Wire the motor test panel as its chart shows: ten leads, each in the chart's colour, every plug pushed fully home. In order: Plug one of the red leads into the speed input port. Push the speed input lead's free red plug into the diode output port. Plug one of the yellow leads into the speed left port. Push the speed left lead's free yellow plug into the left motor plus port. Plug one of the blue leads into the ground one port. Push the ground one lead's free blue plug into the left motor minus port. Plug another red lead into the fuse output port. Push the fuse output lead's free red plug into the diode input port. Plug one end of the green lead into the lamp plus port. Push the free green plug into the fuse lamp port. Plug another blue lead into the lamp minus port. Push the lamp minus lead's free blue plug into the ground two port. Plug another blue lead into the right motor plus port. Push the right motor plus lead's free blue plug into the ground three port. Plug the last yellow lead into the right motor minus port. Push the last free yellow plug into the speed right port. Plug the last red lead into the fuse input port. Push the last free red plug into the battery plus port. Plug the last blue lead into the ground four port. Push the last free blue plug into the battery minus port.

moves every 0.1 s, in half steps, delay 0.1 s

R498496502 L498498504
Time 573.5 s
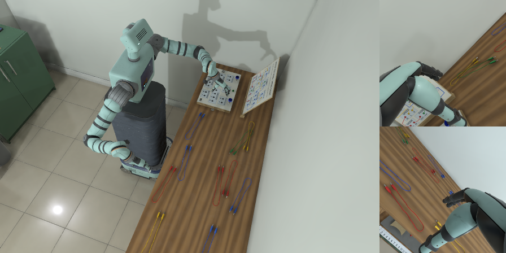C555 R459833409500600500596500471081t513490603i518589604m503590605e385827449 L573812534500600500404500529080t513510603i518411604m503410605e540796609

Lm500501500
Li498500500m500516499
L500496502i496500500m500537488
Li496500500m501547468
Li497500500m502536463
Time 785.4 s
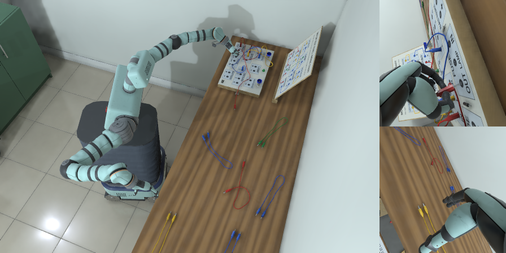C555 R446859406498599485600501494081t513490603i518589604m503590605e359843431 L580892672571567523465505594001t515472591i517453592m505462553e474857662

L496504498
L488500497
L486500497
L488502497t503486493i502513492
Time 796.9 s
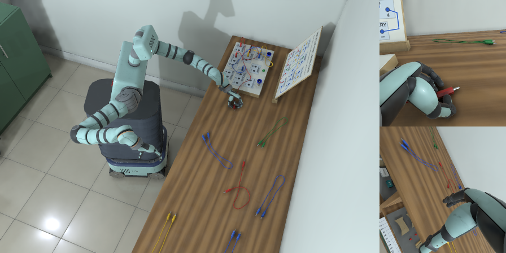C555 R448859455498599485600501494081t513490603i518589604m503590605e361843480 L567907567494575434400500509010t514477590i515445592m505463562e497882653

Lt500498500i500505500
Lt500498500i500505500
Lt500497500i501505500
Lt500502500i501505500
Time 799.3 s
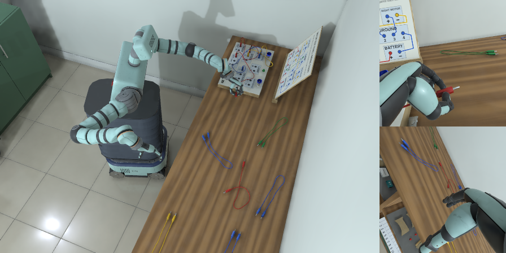C555 R448859455498599485600501494081t513490603i518589604m503590605e361843480 L568885577494581442401500511002t514473590i516454592m506462552e500871660

L513438597536512496500t503479487i504519485
L514450605536512494500t504478486i505520483
L516458607538512492500
L514466609538512492500
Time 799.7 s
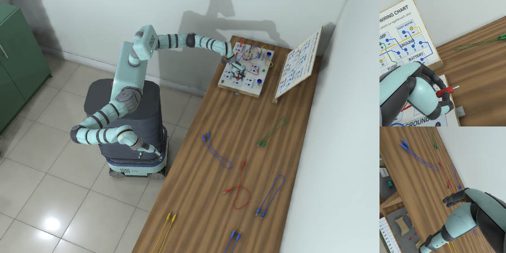C555 R448859455498599485600501494081t513490603i518589604m503590605e361843480 L572874600494594467402501520002t515472590i516454592m506462552e502859668

L514474609538512492500
L514480609539512490500
L514486611539512490500
L514492611539514488500e486484539
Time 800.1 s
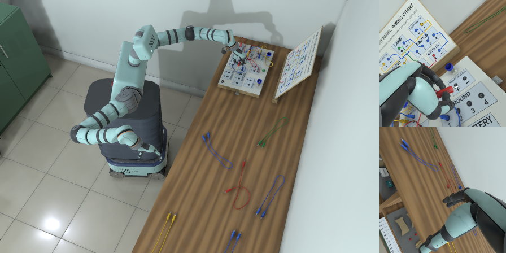C555 R448859455498599485600501494081t513490603i518589604m503590605e361843480 L575869625499600496404501529001t515472591i516454592m506462552e500852676

L512496611537514486500
L512502611537512486500
L512508611539512484500
L512512609539512482500
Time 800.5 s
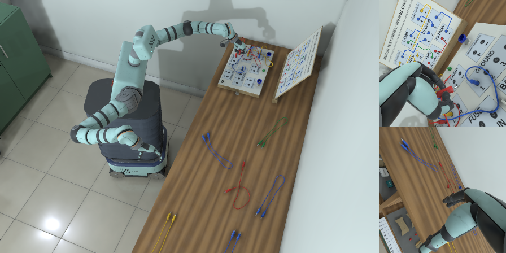C555 R448859455498599485600501494081t513490603i518589604m503590605e361843480 L579869651511596524408500539001t515472591i516454592m506462552e496850687

L512518609539512482500
L512528607539514480500
L510538601539514478500
L507544585535512480500
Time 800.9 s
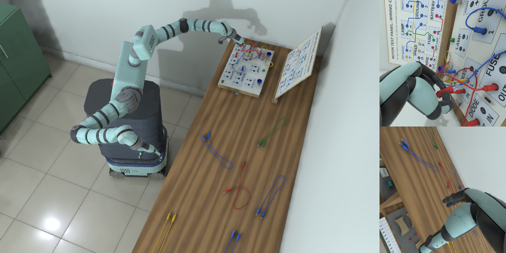C555 R448859455498599485600501494081t513490603i518589604m503590605e361843480 L583875675528582550413500549001t515472591i516454592m506462552e489853698

L504548564531512482500
L502542540521508487500
L499532518
L498516506502500498500
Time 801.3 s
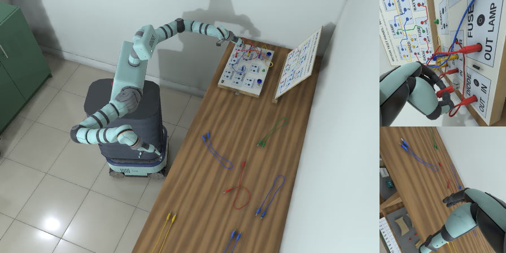C555 R448859455498599485600501494081t513490603i518589604m503590605e361843480 L584884688540567562417500555001t515472591i516454592m506462552e482859705

hold
hold
hold
hold
L496510502498500498500
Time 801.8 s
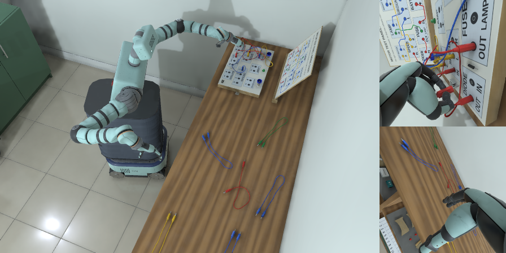C555 R448859455498599485600501494081t513490603i518589604m503590605e361843480 L584886688541567562417500555001t515472591i516454592m506462552e481860705

L494522504496500496500
L494522504498500496500
L498520504
L504514502
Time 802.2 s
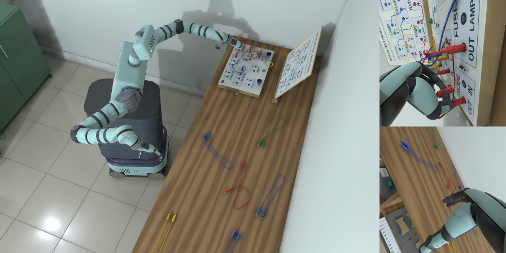C555 R448859455498599485600501494081t513490603i518589604m503590605e361843480 L584890689542567561417502555001t515472591i516454592m506462552e480862706

L506508502
L508504504
L506504502
L498504500
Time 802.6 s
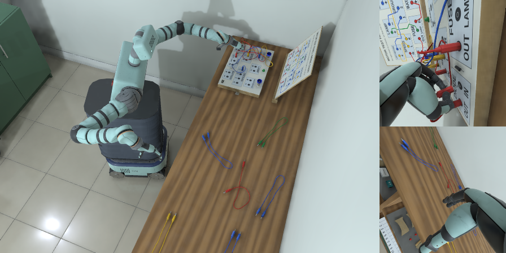C555 R448859455498599485600501494081t513490603i518589604m503590605e361843480 L586893689542567561417502555002t515472591i516454592m506462552e481864705

L494504496
L494504496
L494504496
hold
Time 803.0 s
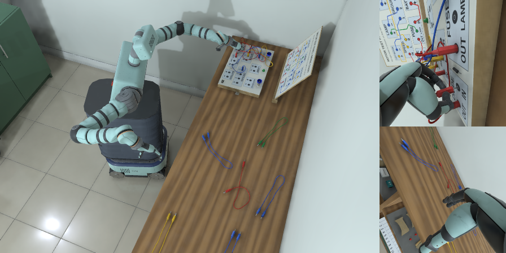C555 R448859455498599485600501494081t513490603i518589604m503590605e361843480 L585894689542567561417502555001t515472591i516454592m506462552e481864705

hold
hold
L496506500
L496510502
L496512502e500500500
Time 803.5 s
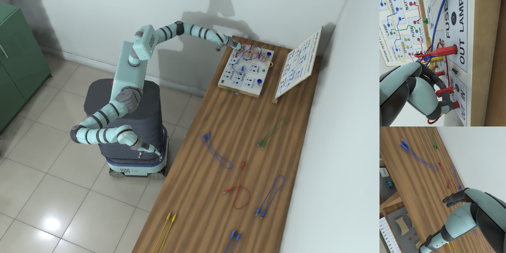C555 R448859455498599485600501494081t513490603i518589604m503590605e361843480 L585894688542567561417502555002t515472591i515454592m506462552e481865705

L496514504
L496516504
L498520506
L498522508
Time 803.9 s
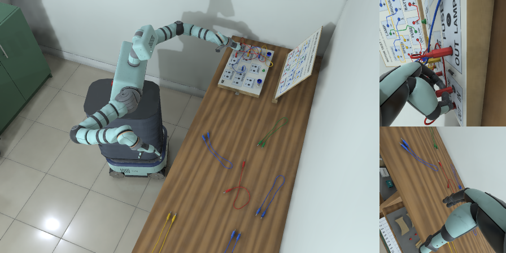C555 R448859454498599485600501494081t513490603i518589604m503590605e361843480 L584896688543566561417503555001t514472590i515453592m506462552e480865705

L496518508
L496516506
L498516506
L498510504
L498506504
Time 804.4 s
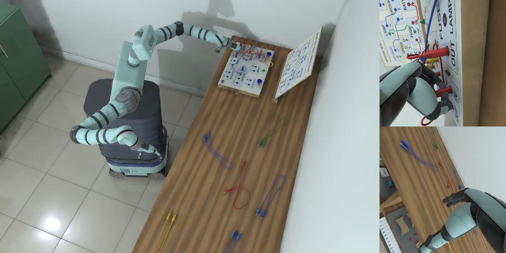C555 R448859454498599486600501494081t513490603i518589604m503590605e361843480 L584897688543567561417503555001t513471590i515453592m506462552e480865705

hold
hold
hold
L498502502t502488494i503512492
L496500502t500500499i500501500
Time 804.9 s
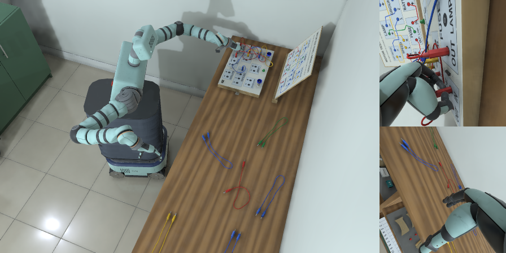C555 R448859455498599485600501494081t513490603i518589604m503590605e361843480 L584897688542567561417503555001t513471590i515453592m506462552e480865705

Lt500501500i500499500
Lt500502500i500499500
Lt500502500i500498500
L498494500t501503500i500498500
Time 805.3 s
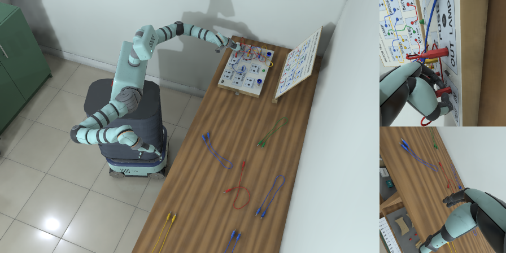C555 R448859455498599485600501494081t513490603i518589604m503590605e361843480 L584897688542567561417502555004t513473590i515451593m506462552e480865705

L492480494t500508501i499490499m500501504
L485460485498500500500t501506501m500502506
L475432475494498504500t500503500i499494499m500501507
L470412468485496509500t501500500m500500505
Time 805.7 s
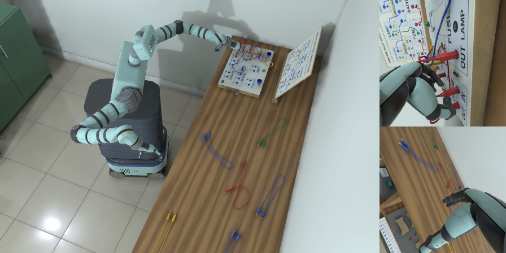C555 R448859455498599485600501494081t513490603i518589604m503590605e361843480 L582891686542568561416503555014t514480591i514442592m506464557e480864706

L469414474475492519500m500500504
L471424482463488526500
L476438493456488528500
L480452499456488528500
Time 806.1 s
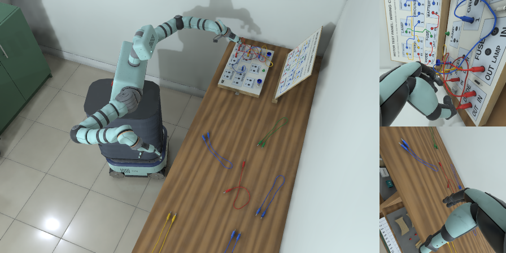C555 R448859455498599485600501494081t513490603i518589604m503590605e361843480 L575874680527585546413502548014t514479590i514442592m506464562e481854706

L484466503457488526500
L486478505457488522500
L488486507465490516500
L492492508475494511500
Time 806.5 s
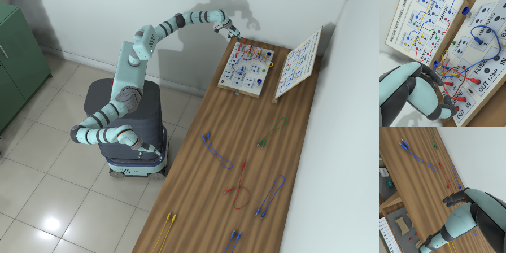C555 R448859455498599485600501494081t513490603i518589604m503590605e361843480 L572869680508598517408500540014t514479590i514442592m506464562e482849705

hold
hold
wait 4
L496498500
hold
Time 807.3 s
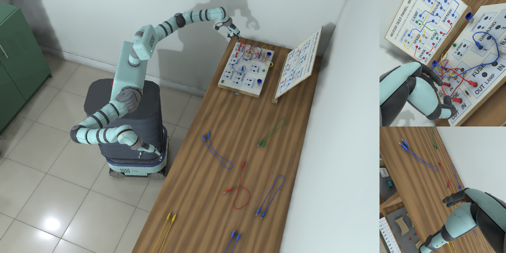C555 R448859455498599485600501494081t513490603i518589604m503590605e361843480 L571868680504599510408500539014t514479590i514442592m506464562e482849705

hold
hold
B503496493
B508490481
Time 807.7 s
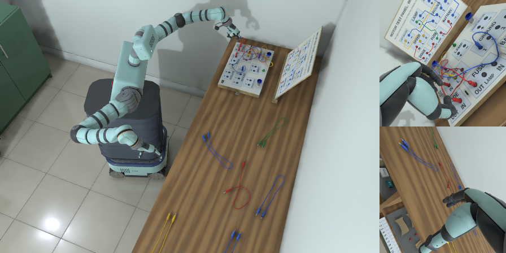C555 R448859455498599485600501494081t513490603i518589604m503590605e361843480 L571869680504599510408500539014t514479590i514442592m506464562e482849705

B514483468
B519476456
B523470446
L498496496500498500500 B526465437
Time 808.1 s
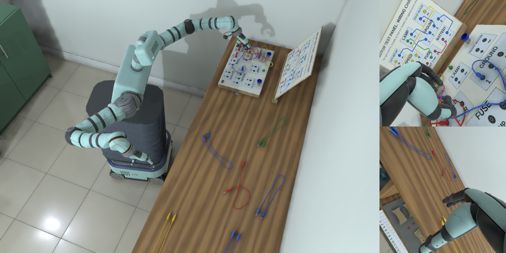C555 R438859441496599485598501482081t513490603i518589604m503590605e356843476 L586869650505599509413500549014t514479590i514442592m506464562e498849689

B528461431
B529459428
B529459428
L496494500 B528460429
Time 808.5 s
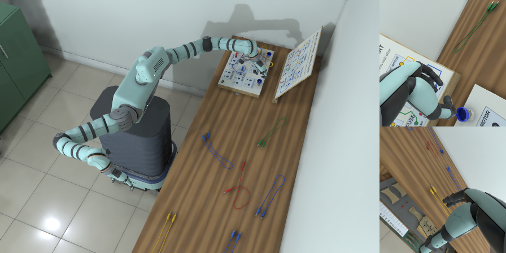C555 R415859416493599487592501462081t513490603i518589604m503590605e342843469 L604869589507599508425500566014t514479590i514442592m506464562e525849648

B527463433
B525467440
B521472450
B516478461
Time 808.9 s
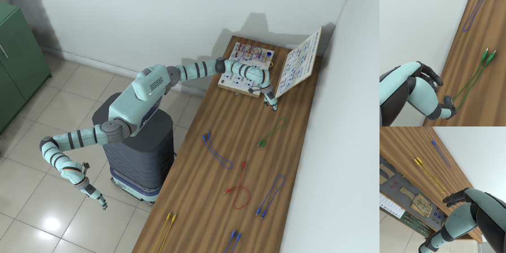C555 R389859398491599489583501444081t513490603i518589604m503590605e328843465 L609869530508599507439500580014t514479590i514442592m506464562e543849602

B511485473
B506493486
hold
hold
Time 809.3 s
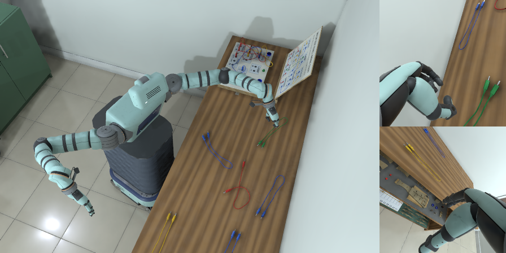C555 R378859393490599489579501438081t513490603i518589604m503590605e321843464 L607868510509599506445500584014t514479590i514442592m506464562e548849582

hold
hold
hold
hold
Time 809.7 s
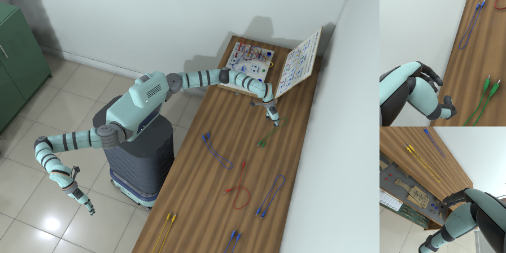C555 R379859394490599489579501439081t513490603i518589604m503590605e321843464 L607869511509599506445500584014t514479590i514442592m506464562e548849581

hold
hold
L498498504496498508500
L498498506489496517500
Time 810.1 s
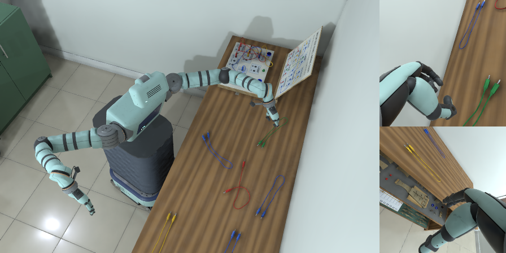C555 R379859394490599489579501439081t513490603i518589604m503590605e321843464 L607869511508600505445500583014t514479590i514442592m506464562e548849582

L499502510483492525500
L499510512478490531500
L499516512474490535500
L499522512472490537500
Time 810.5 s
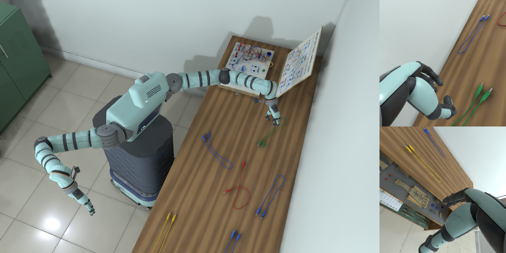C555 R379859394490599489579501439081t513490603i518589604m503590605e321843464 L607870512487599491440500580014t514479590i514442592m506464562e548850582

L500530508472490535500
L500542506472490533500
L498554504470488532500
L498566502470490532500
